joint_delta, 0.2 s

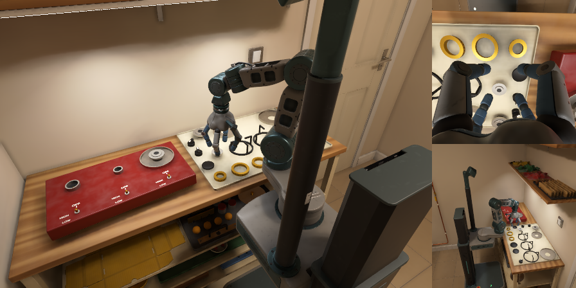R joints 10 -43 -16 132 0 64 -13, 425 97 113, 1 1 -100, 71 71 1, 79, tips 0 -49 158, 49 0 158, 0 49 158, -49 0 158. Torso joints 553. Base. Camera -333 493 711, 74 -36 -57, -46 -89 -3

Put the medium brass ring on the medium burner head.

R570486429578501498442501t500500500i500500500m500500500r500500500 B500500500
